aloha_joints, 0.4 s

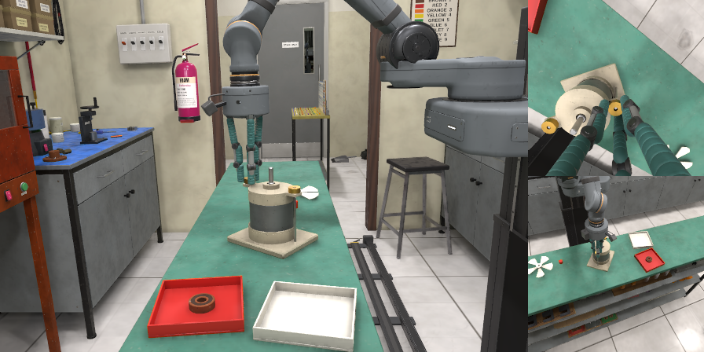R joints 29 -36 36 112 -9 37 99, 544 -32 1000, 0 1 -100, 98 -22 -1, 24. Torso joints 886. Base. Camera 458 898 1232, 5 -97 -24, -100 -5 -3
[0.504, -0.624, 0.628, 1.957, -0.154, 0.649, 1.732, 0.18, 0.886, 0.000, 0.000, 0.000]

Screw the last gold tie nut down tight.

[0.401, -0.489, 0.607, 2.000, -0.162, 0.624, 2.587, 0.15, 0.886, 0.000, 0.000, 0.000]
